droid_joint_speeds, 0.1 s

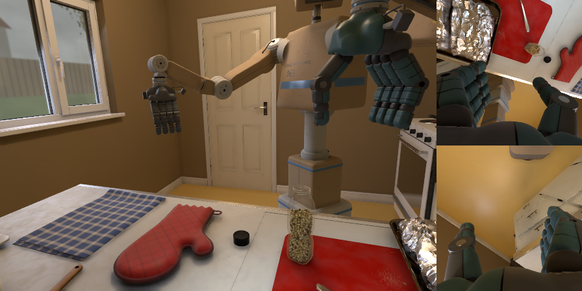R joints 56 16 61 18 -115 -81, 662 -241 1108, 0 0 -100, 0 100 0, 156, tips 0 -96 181, 43 93 184, 14 93 184, -14 93 184, -43 93 184. L joints 18 80 94 -98 105 -16, 438 563 1198, 4 -2 -100, 90 -42 4, 103, tips 0 69 181, 43 -60 184, 14 -60 184, -14 -60 184, -43 -60 184. Torso joints 678. Camera 889 921 1259, -38 -90 -22, -92 40 -5

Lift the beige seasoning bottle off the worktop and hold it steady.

[0.00, 0.00, 0.01, 0.00, 0.00, 0.00, 0.00, 0.000, 0.000, 0.000, 0.000, 0.000, 0.000, 0.000, 0.000, 0.000, 0.000, 0.000, 0.000, 0.000, 0.000, 0.000, 0.09, -0.21, -0.09, -0.20, -0.03, 1.19, 0.47, 0.000, -0.026, 0.000, 0.000, 0.033, 0.000, 0.000, 0.033, 0.000, 0.000, 0.033, 0.000, 0.000, 0.033, 0.000, 0.000]
